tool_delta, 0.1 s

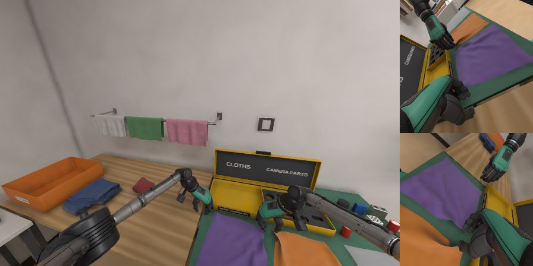R 287 572 389, 21 98 -1, -89 20 41, 26, tips 15 26 124, 21 67 125, 4 67 125, -12 67 122, -28 69 109. L -1 573 478, -12 99 10, -98 -13 13, 25, tips 15 -26 124, 21 -67 126, 4 -67 125, -13 -68 121, -27 -69 109. Base. Head 17 17. Camera 625, 0 34 94, 100 1 0

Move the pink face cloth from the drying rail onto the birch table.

R503498492495503507520t500490500i500511500m500511500r500511500l500511500 L503500492505502493518t500510500i500490500m500490500r500490500l500490500
